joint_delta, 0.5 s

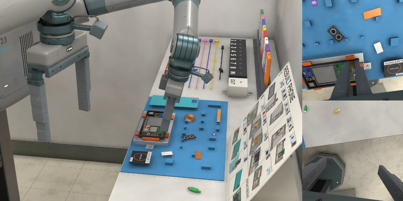R joints 120 54 -93 106 -66 106 -125, 523 -324 314, 0 0 -100, 0 -100 0, 128. L joints 106 35 -116 108 111 -72 81, 526 158 56, -21 -6 -98, 28 -96 0, 12. Torso joints 620. Base. Camera 1047 -1011 768, -39 81 -44, 90 43 -1

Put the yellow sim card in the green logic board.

R500499500499500500499500 L516541479629467534583498 B500500500
